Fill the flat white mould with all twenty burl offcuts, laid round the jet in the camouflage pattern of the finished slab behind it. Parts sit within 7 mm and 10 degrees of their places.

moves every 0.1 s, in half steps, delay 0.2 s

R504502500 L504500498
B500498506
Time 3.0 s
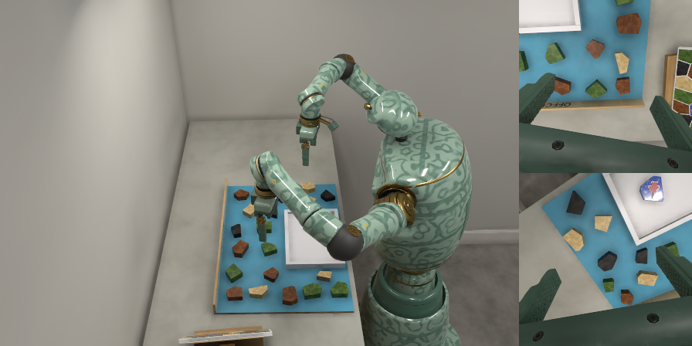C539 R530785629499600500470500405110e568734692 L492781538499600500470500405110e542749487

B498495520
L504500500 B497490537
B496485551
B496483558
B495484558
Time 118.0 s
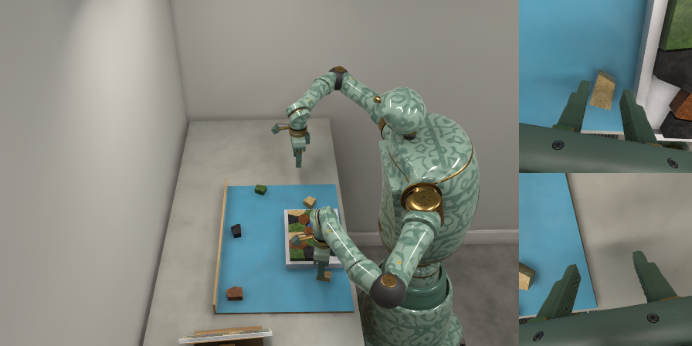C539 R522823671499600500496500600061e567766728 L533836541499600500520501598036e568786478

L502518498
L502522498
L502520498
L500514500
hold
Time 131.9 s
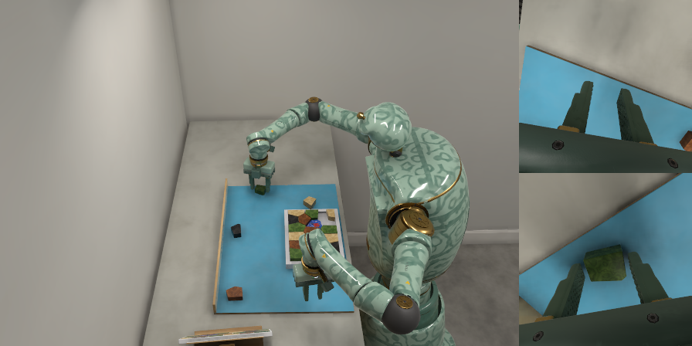C539 R485842652500600500594500465051e544782699 L522823505499600500401499487029e571772449

R502500500500500500485
hold
hold
R504500500
R504496500
R504480500
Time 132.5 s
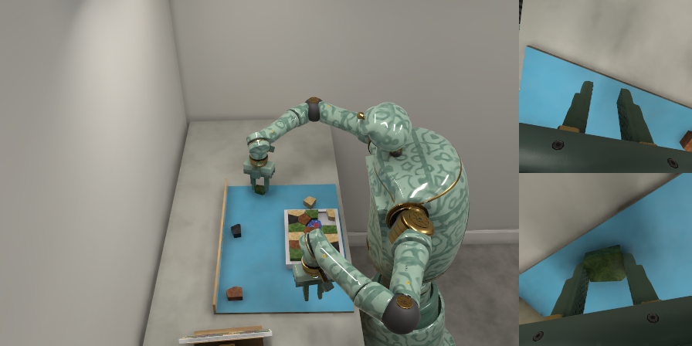C539 R485842652500600500594500465040e544782699 L522823505499600500401499487029e571772449

R504462500
R504452498500498500500
R508454490500490500500
R521470469500468500500
R536486447500444500500
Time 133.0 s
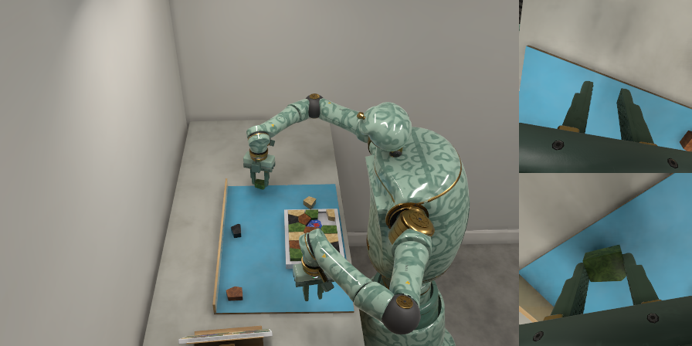C539 R486831651499600500596501472040e544777699 L522823505499600500401499487029e571772449

R548496428500426500500
R555498418500416500500
R557500416500412500500
R557500414500410498500
R557500414500410498500
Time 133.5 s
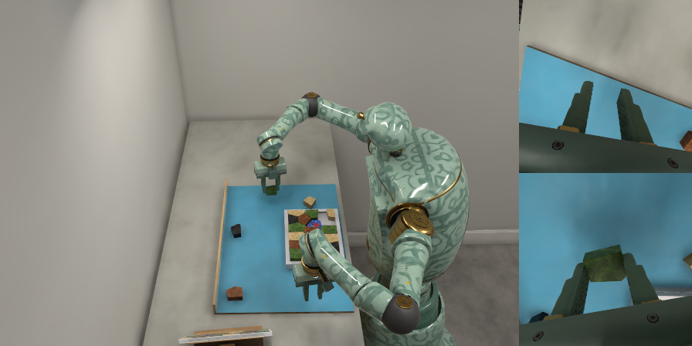C539 R498830632499600500593501538040e539774694 L522823505499600500401499487029e571772449

R555500414498410500500
R555500416498412500500
R557500416498412500500
R557500416500412500500
R555500414500410500500
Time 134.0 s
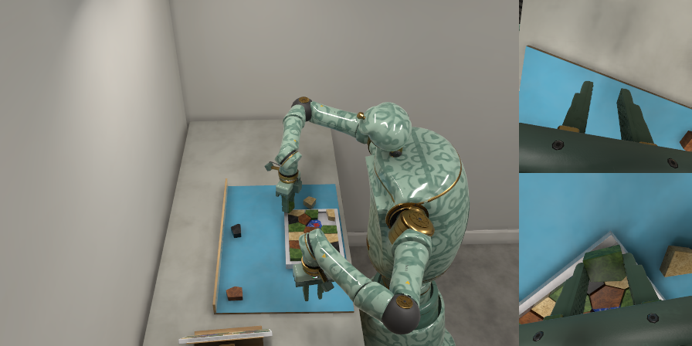C539 R513830608499600500531500595040e530771679 L522823505499600500401499487029e571772449

R555500414500410498500
R555500414498412498500
R555500416498412500500
R555500416498410500500
R555500414500412498500
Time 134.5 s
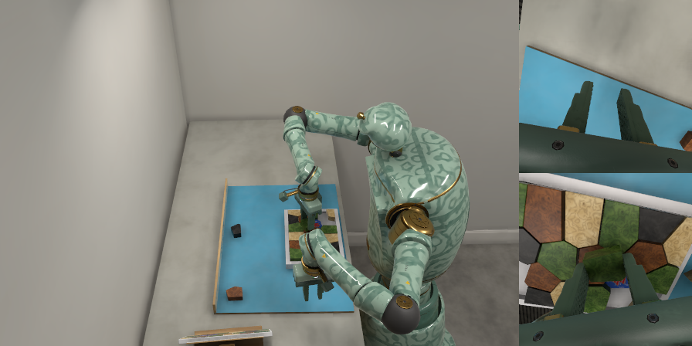C539 R528830584499600500447499585040e523766655 L522823505499600500401499487029e571772449

R555500414498412500500
R553502420498416500500
R548502426498424500500
R532502449498448500500
R517502471498472500500
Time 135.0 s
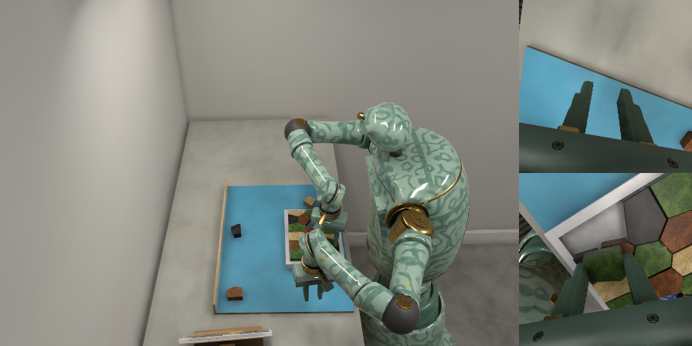C539 R543830562499600500402499519040e524763629 L522823505499600500401499487029e571772449

R506502490500488498500
hold
R502500502
hold
hold
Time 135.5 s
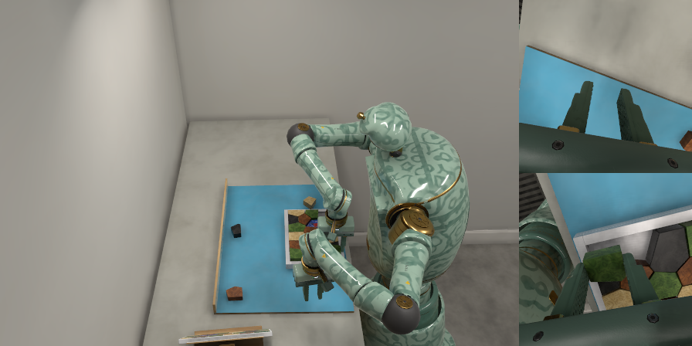C539 R545830558500600500400500505040e525763626 L522823505499600500401499487029e571772449

hold
R502504500500502502500
R500506498
R500512498500502500500
R502518500
R504522500
R504526500
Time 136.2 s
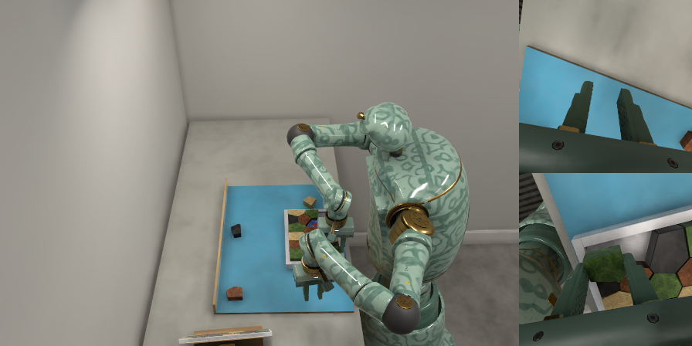C539 R544833558500600500400500507040e525764625 L522823505499600500401499487029e571772449

R506522500
R506516502
hold
R504502500
hold
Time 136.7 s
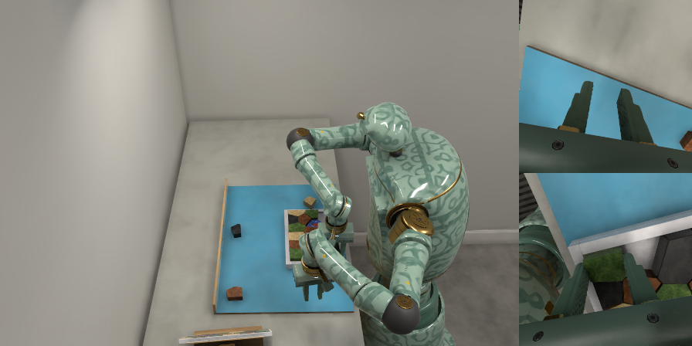C539 R545838558500600500400500507040e524767625 L522823505499600500401499487029e571772449

hold
R502502500500500500510
R502502500500500500508
hold
hold
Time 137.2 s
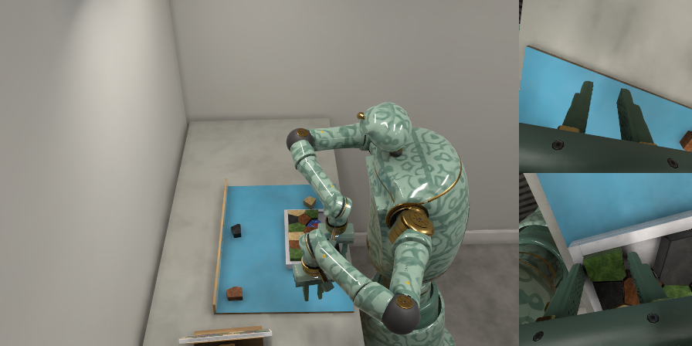C539 R545838558500600500400500507048e524767624 L522823505499600500401499487029e571772449

R502498502
R502482502
R502468502
R502472510500502500500
R499486526500506500500
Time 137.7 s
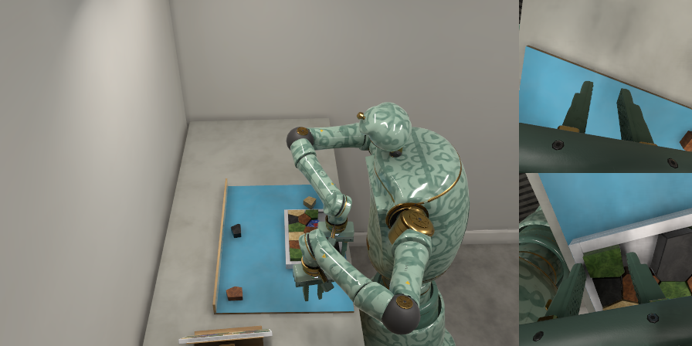C539 R545833558500600500400500507048e525764625 L522823505499600500401499487029e571772449

R492494558500514500500
R489498590500522500500
R486500607500526500500
R484500613500526500500
R486502615500528500500
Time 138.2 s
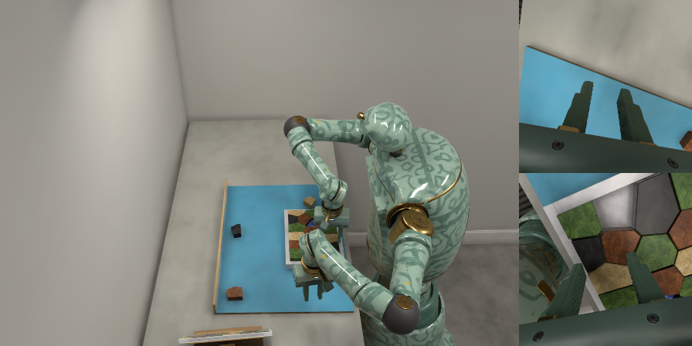C539 R542832576499600499402500522048e523763644 L522823505499600500401499487029e571772449

R486502617502528500500
R484502619502528500500
R484502617502528500500
R486502617502528498500
R486506613502528498500
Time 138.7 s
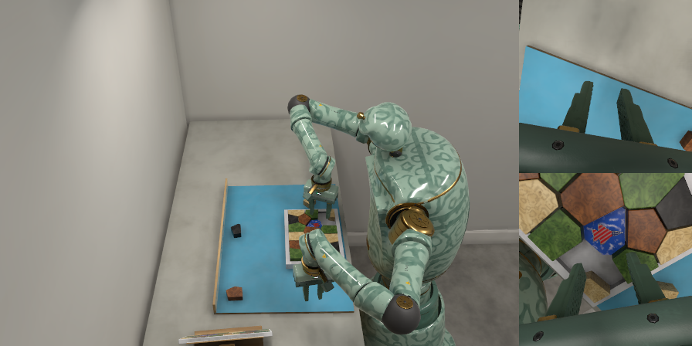C539 R536832612499600499413500549048e531763679 L522823505499600500401499487029e571772449

R487514598502524500500
R489520578502520500500
R494520546502512500500
R499516518
R502508504
